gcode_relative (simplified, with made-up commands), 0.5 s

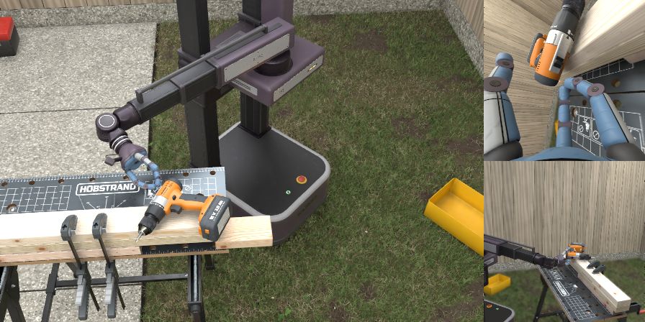R 197 -732 907, 96 -11 -25, -25 3 -97, 55, tips 0 -89 144, 7 4 147, -7 4 147. Camera 1116 -1350 2145, -46 51 -73, 75 66 -1

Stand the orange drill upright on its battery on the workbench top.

G91 G1 X2.7 Y0.2 Z-8.0 A0.0 B0.0 C0.0 S53.7
